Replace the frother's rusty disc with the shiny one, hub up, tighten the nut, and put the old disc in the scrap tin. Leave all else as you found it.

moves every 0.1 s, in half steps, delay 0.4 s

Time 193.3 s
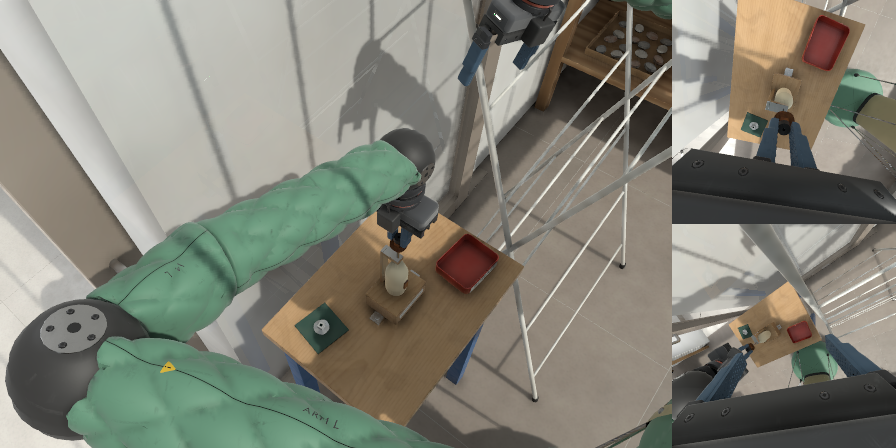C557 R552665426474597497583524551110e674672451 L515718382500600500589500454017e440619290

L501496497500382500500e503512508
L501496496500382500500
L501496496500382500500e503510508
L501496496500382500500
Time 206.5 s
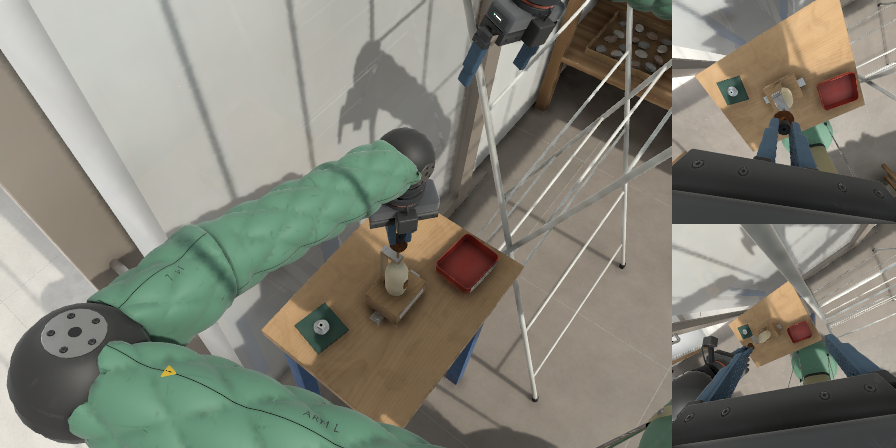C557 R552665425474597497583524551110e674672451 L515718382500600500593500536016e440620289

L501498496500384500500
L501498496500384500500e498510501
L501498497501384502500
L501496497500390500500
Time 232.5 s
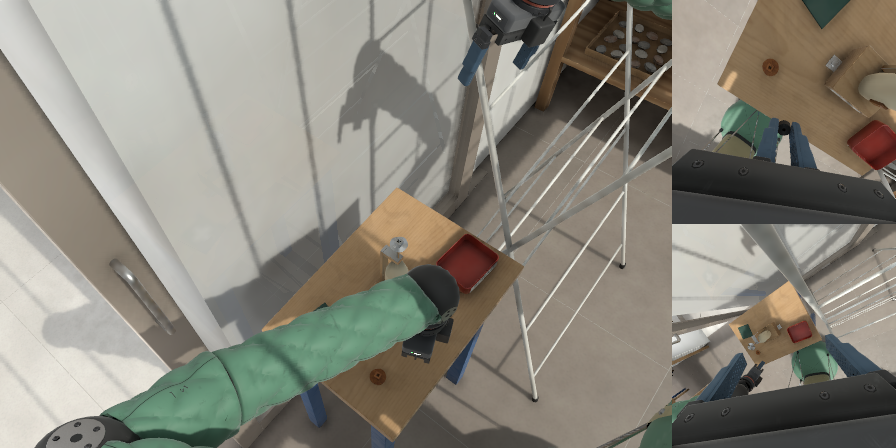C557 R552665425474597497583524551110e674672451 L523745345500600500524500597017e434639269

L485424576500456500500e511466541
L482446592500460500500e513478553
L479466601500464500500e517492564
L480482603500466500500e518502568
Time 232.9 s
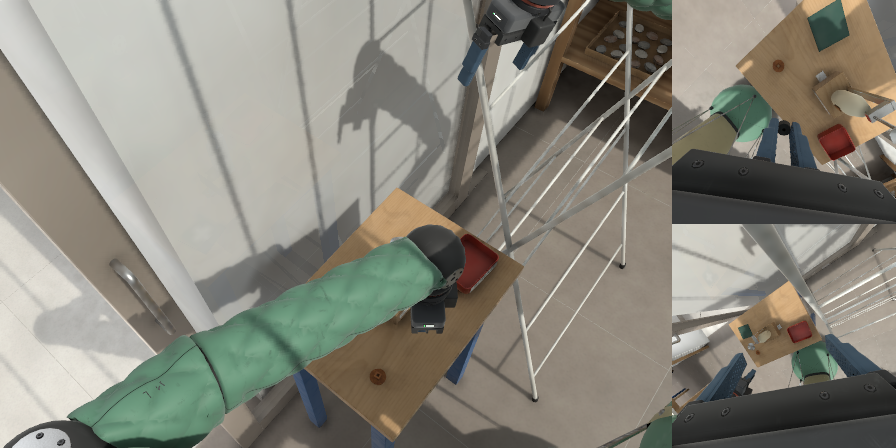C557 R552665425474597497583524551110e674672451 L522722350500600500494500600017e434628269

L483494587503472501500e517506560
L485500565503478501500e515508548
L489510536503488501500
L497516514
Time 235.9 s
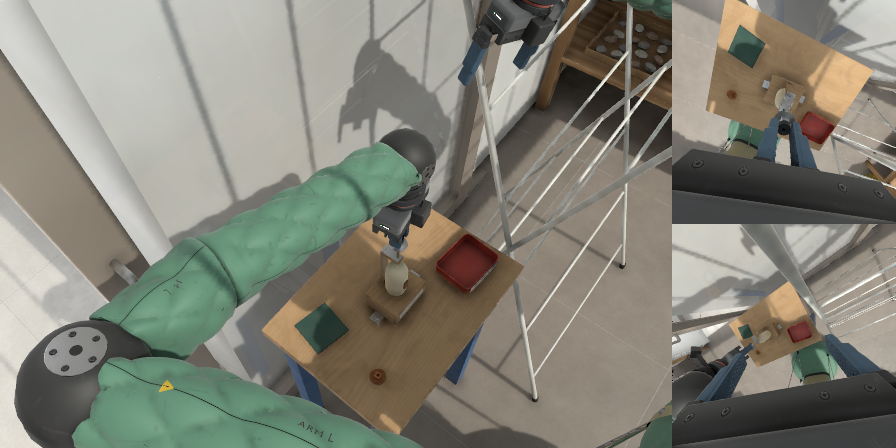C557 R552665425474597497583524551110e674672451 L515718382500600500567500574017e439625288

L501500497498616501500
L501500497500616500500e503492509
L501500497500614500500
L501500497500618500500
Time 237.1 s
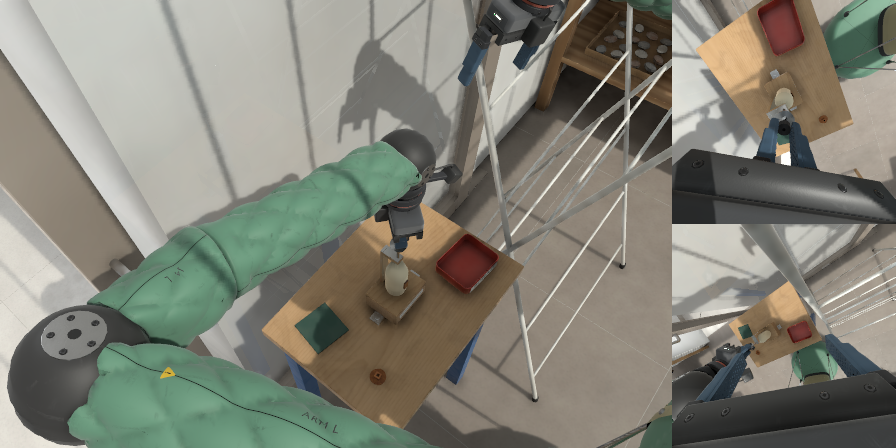C557 R552665425474597497583524551110e674672451 L515718382500600500494500400017e440619290

L501500497498616501500e504498511
L501500497500614500500
L501500497500616500500e503500508
L501500497500616500500
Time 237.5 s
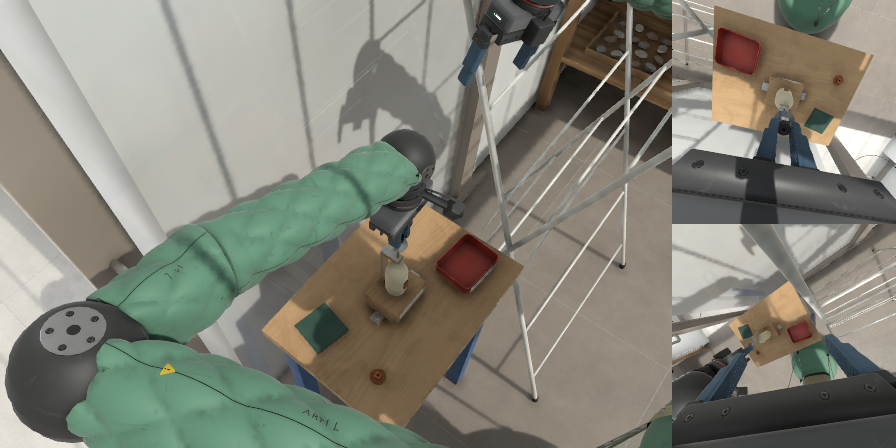C557 R552665425474597497583524551110e674672451 L515718382500600500423500437017e441618290

L501500497500606500500e503500508
L501500497500572500500
hold
hold
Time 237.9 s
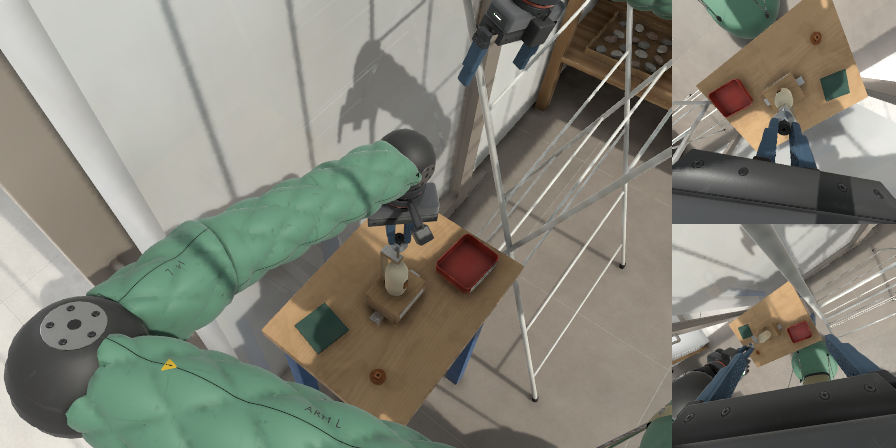C557 R552665425474597497583524551110e674672451 L515718382500600500401500513017e441617290

L501500497500500500500
hold
hold
L501498497500500500500
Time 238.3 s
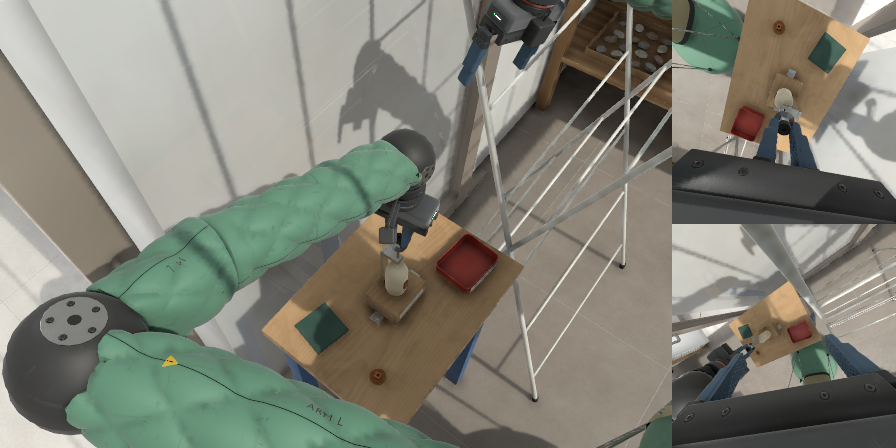C557 R552665425474597497583524551110e674672451 L515718382500600500415500553017e441616291

hold
hold
hold
L501498497500500500500
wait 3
L501498497500496500510
L501498497500482500508
L501498497500462500500
L501498497500430500500e499510503
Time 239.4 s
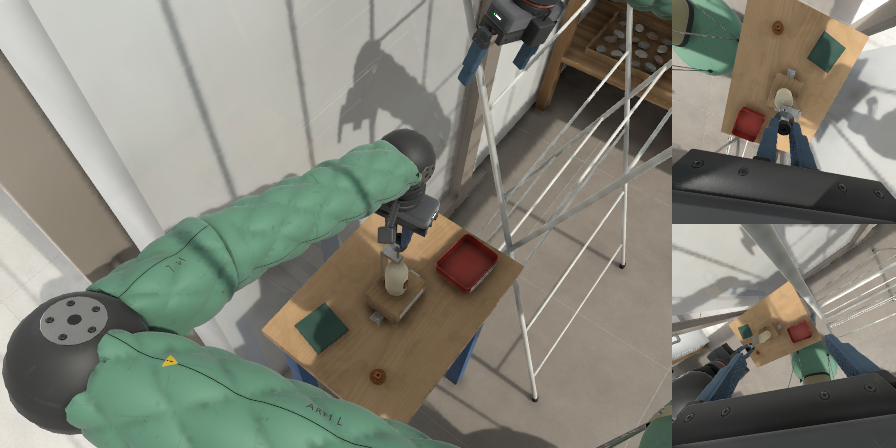C557 R552665425474597497583524551110e674672451 L515718382500600500416500554017e441616291

L499498496500404500500
L499498496500388500500e499512503
L499498496500384500500
L501498497501386502500e499510504
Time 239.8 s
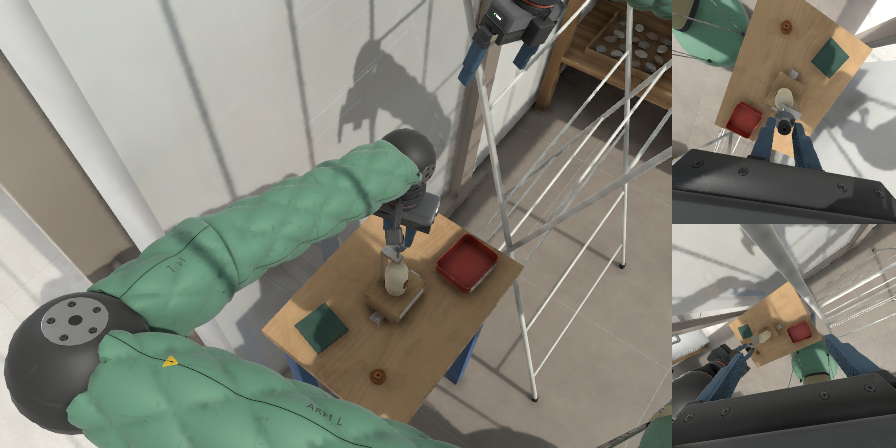C557 R552665426474597497583524551110e674672451 L515718382500600500405500530025e441617291

L501498497501386502500
L501496497500386500500e502510506
L499496498500386500500
L499498496500386500500e499510503
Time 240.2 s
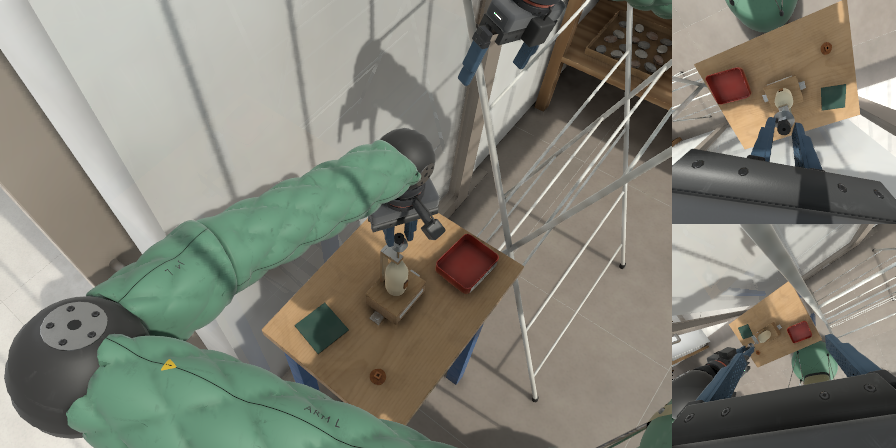C557 R552665425474597497583524551110e674672451 L515718382500600500412500453025e441618290

L501498496501388502500
L501498496501386502500e499512503
L501500497500384500500
L499498498502386499500e501514504
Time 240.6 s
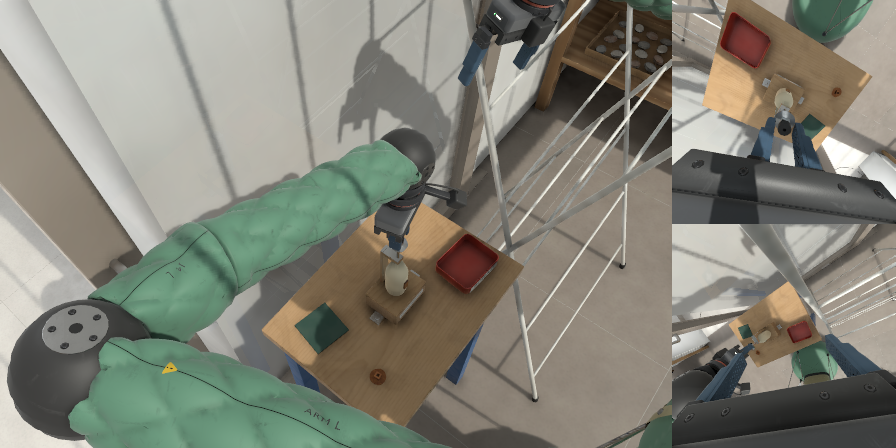C557 R552665426474597496583524551110e673672451 L515718382500600500474500403025e440619290

L499496498500388500500
L501496496500386500500e502512506
L501498496500386500500
L501498497501386502500e499514503
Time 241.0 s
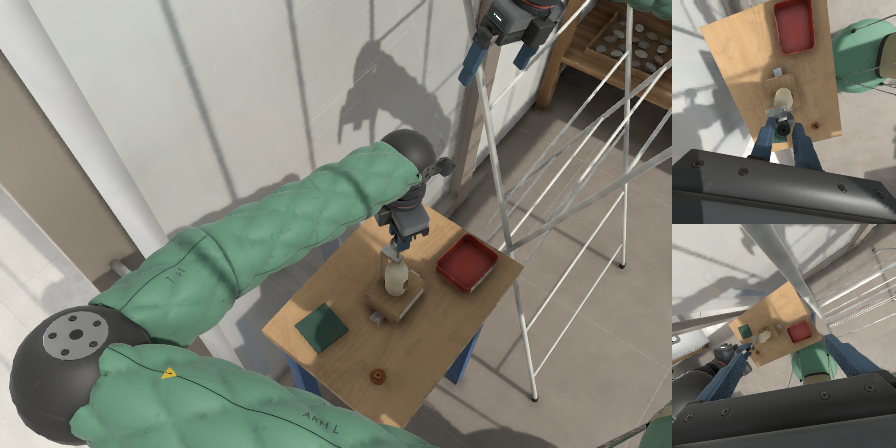C557 R552665425474597497583524551110e673672451 L515718382500600500552500415025e440621289

L499498498501386502500
L499496498500386500500e502514506
L499498498502384499500
L501498497502388499500e501514504
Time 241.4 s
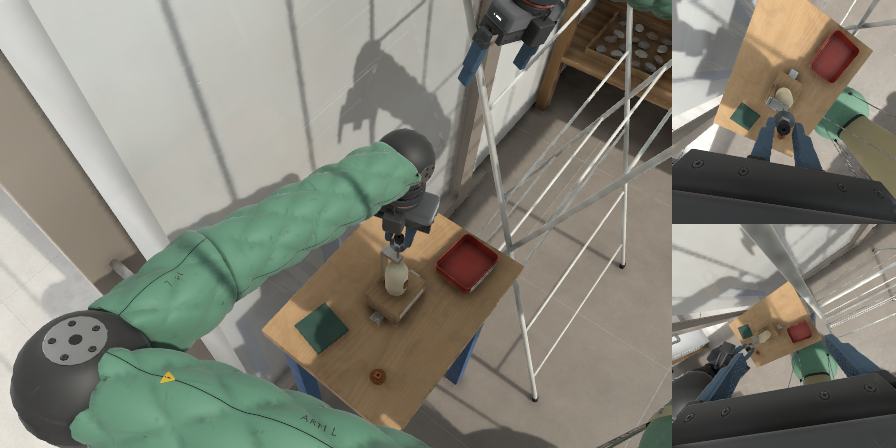C557 R552665425474597497583524551110e673672451 L515718382500600500598500479025e440623289

L501498496500386500500
L501498496500388500500e502514506
L501498496500386500500
L499496498500386500500e502516506
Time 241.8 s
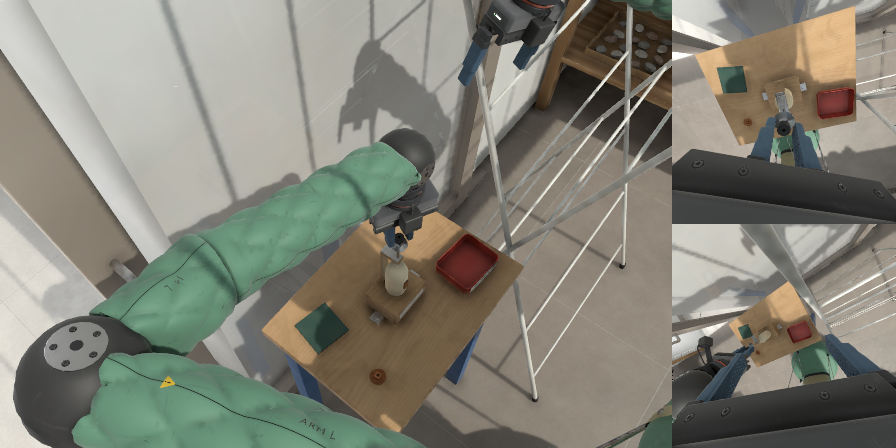C557 R552665425474597497583524551110e673672451 L515718382500600500582500557025e439624288

L499498498500388500500
L499498498501386502500e499512503
L501500496501392502475
L501496496502430499500
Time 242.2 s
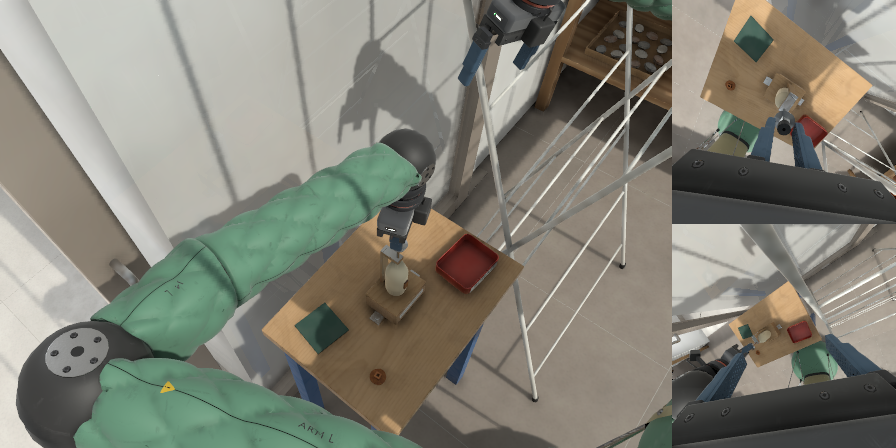C557 R552665425474597497583524551110e673672451 L515718382500600499517501599025e439626288

L501498496502476499500
L499498496500540500500e503494508
L499498496500588500500
L499498498500610500500
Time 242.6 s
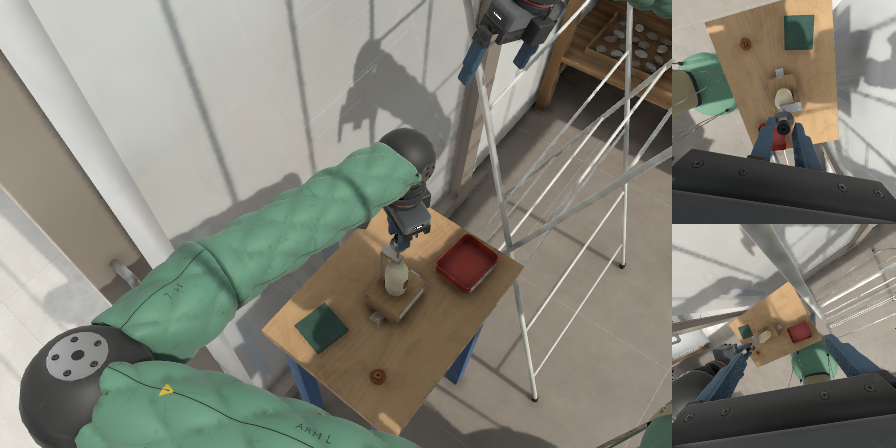C557 R552665425474597497583524551110e674672451 L515718382500600500449500586017e439628287

L499498498500618500500e503494509
L499498498500620500500
L499498498500620500500e503492509
L499498498500616500500
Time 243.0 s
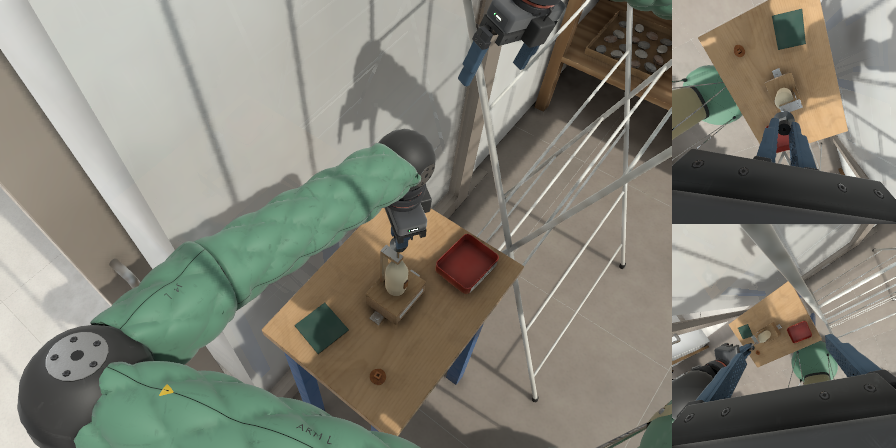C557 R552665425474597497583524551110e674672451 L515718382500600500494500600016e439627287

L499498498500620500500e503492509
L499498498500618500500
L499498498500618500500
L499498498500616500500e503496508
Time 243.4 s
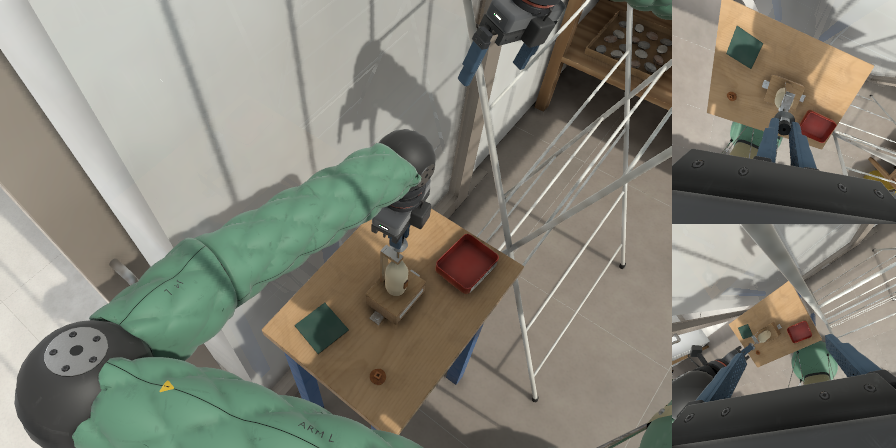C557 R552665425474597497583524551110e674672451 L515718382500600500571500571016e439625288

L501498497500618500500
L501498497500620500500
L501498497500616500500e503498508
L501498497500618500500
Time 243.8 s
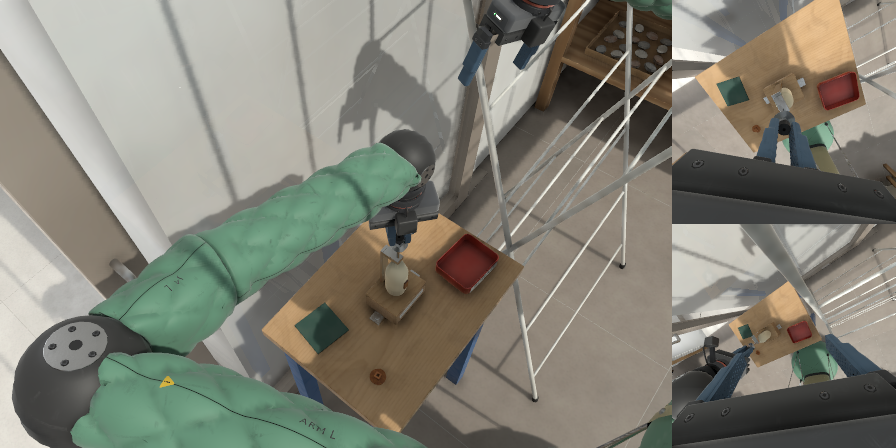C557 R552665425474597497583524551110e674672451 L515718382500600500600500496016e440623289

L501498497500616500500e503496509
L501498497500616500500
L501498497500616500500e503496509
L501498497500616500500
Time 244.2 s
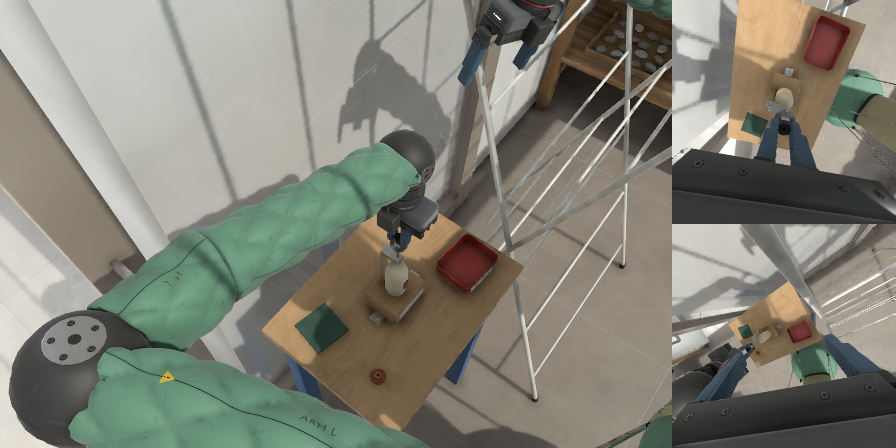C557 R552665425474597497583524551110e674672451 L515718382500600500563500423016e440621289

L501498497498616501500
L501498497498614501500e504500511
L501498497500618500500
L501498497500618500500e503496508
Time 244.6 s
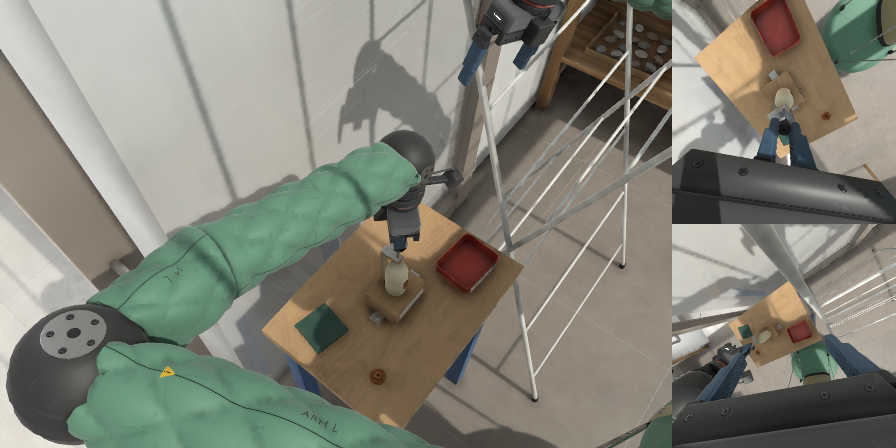C557 R552665425474597497583524551110e674672451 L515718382500600500485500401016e440619290

L501498497500618500500
L501498497500616500500e503500508
L501498496500618500500
L501498496500616500500e503500508
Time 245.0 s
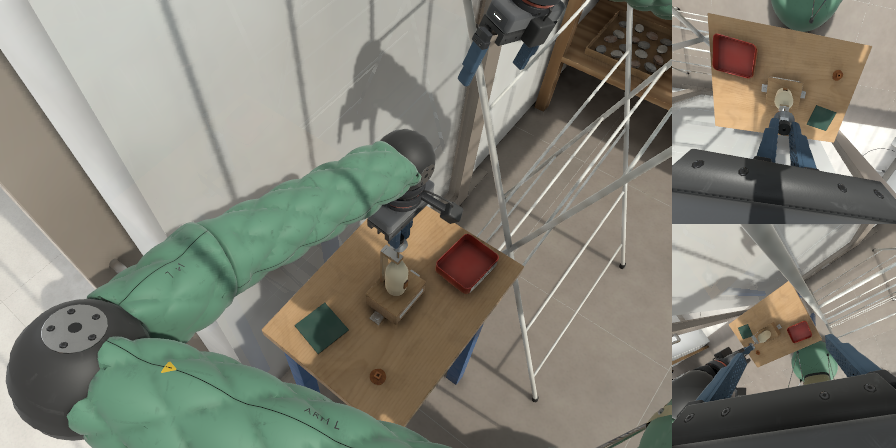C557 R552665425474597497583524551110e674672451 L515718382500600500417500444016e441618290

L501498496500608500500
L501498496500568500500
L501498496500528500500
hold
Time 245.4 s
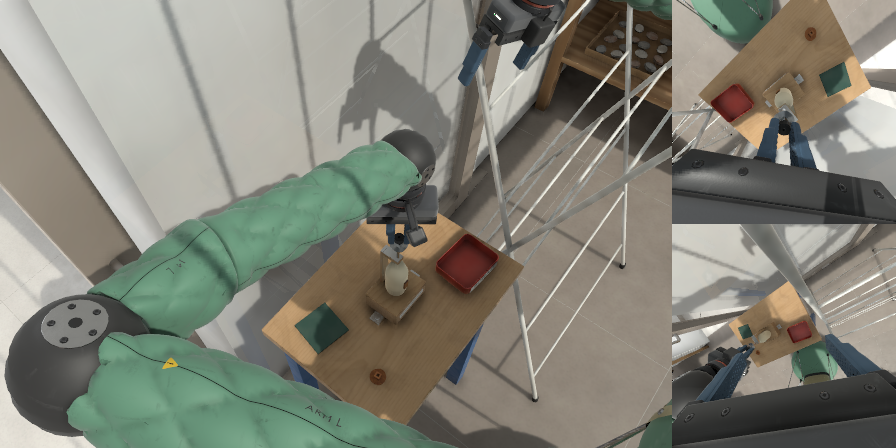C557 R552665426474597497583524551110e674672451 L515718382500600500403500525016e441617291

L501498496500500500500
hold
L501498496500498500510
L501498496500484500509
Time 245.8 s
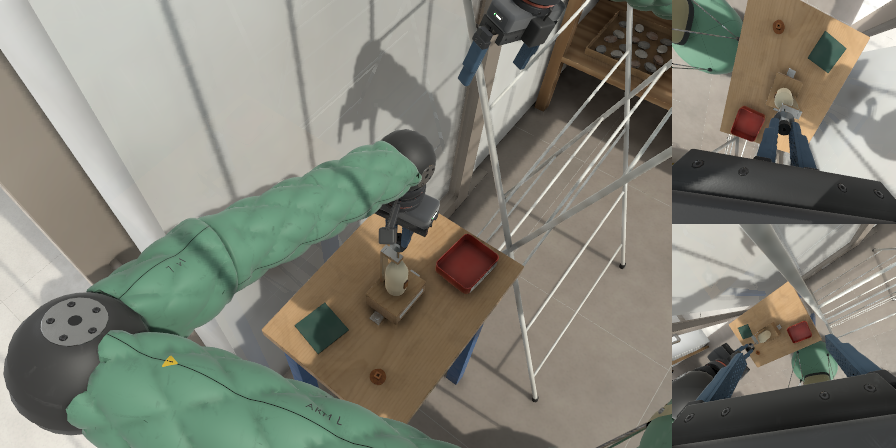C557 R552665426474597497583524551110e674672451 L515718382500600500415500553016e441617291

L501498496500464500500e503504508
L499496498500432500500
L499496498500404500500e503510508
L499498498500388500500
L499498498500388500500e499512503
L499498496500386500500
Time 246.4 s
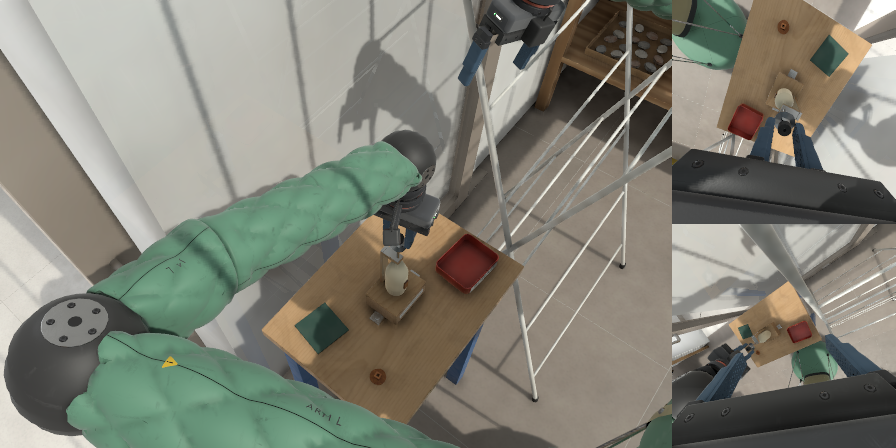C557 R552665425474597497583524551110e674672451 L515718382500600500407500538025e441616291

L501496496500386500500e499510503
L501498496500384500500
L501496497501388502500e499510504
L501498497501386502500
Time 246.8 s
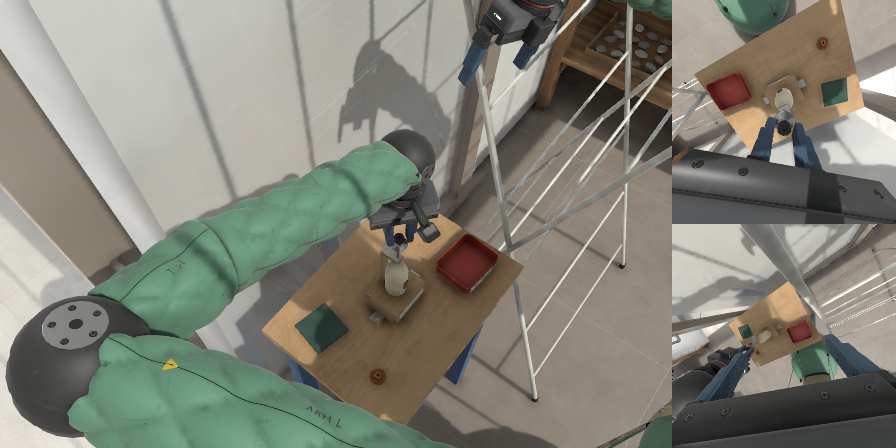C557 R552665425474597497583524551110e673672451 L515718382500600500407500463025e441618290

L499496498500386500500e502510506
L499498498500388500500
L499498498500388500500e502512506
L501498496500386500500
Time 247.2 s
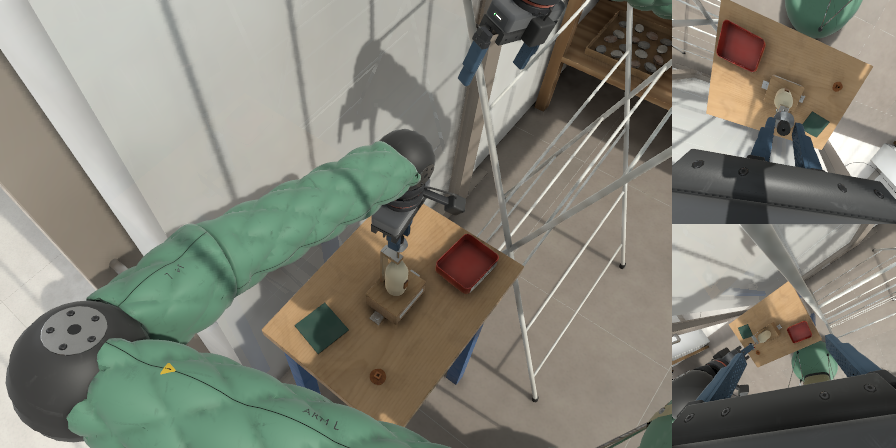C557 R552665425474597497583524551110e674672451 L515718382500600500464500407025e440619290

L501498496500388500500e498514501
L501496497501386502500
L501498497501386502500e499514504
L501500497500388500500
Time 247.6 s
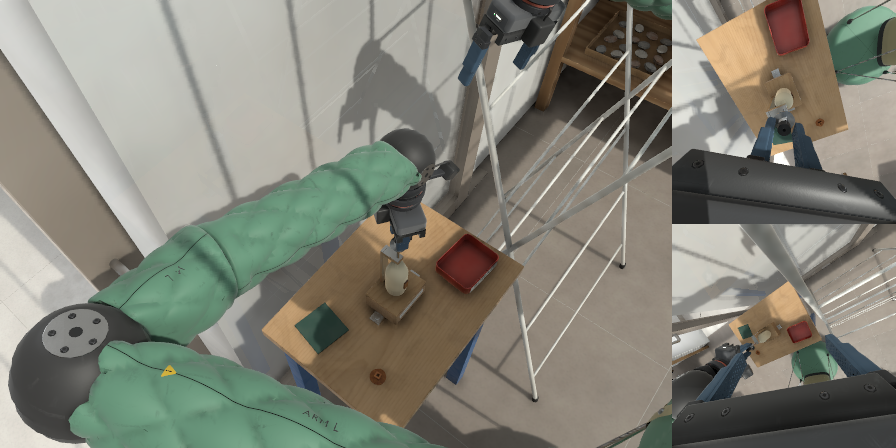C557 R552665425474597497583524551110e673672451 L515718382500600500542500409025e440621289

L499498498502384499500e501514504
L499496498500386500500
L499496496500386500500e502510506
L501498496500386500500
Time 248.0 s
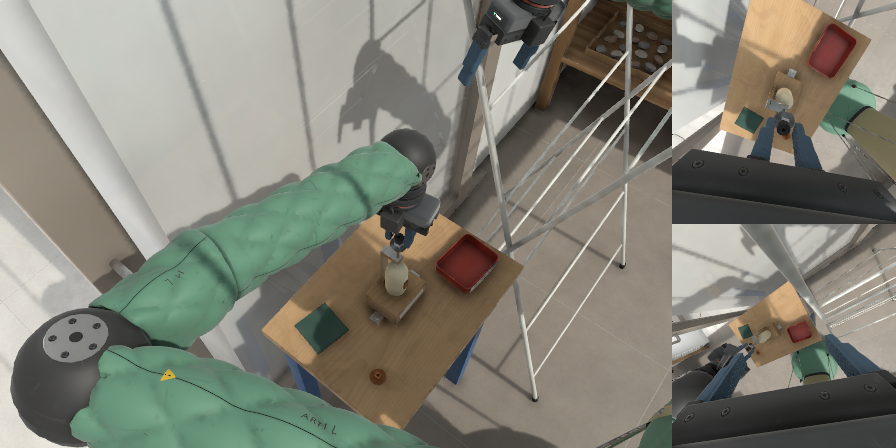C557 R552665425474597497583524551110e674672451 L515718382500600500595500468025e440623289

L501498497501388502500
L501498497500386500500e498516501
L499498498502384499500
L499498496503388501500e501512502
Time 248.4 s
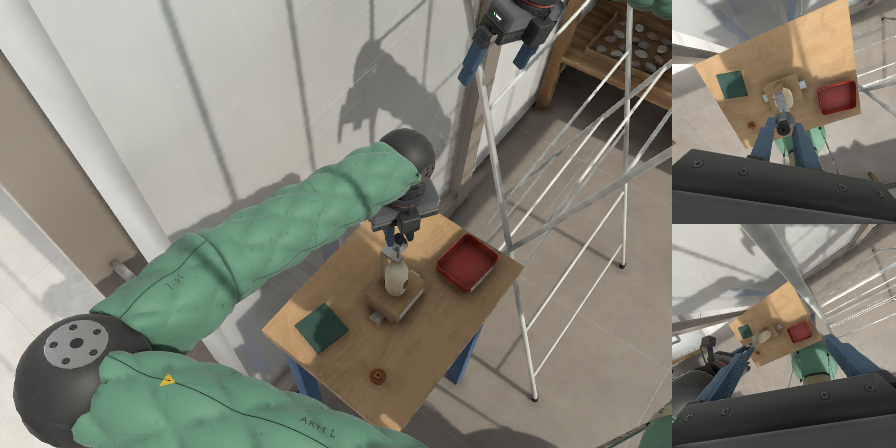C557 R552665425474597497583524551110e674672451 L515718382500600500588500547025e440624289

L501498496500388500500
L501496497500388500500e502516506
L499496498500394500475
L501498496500430500500
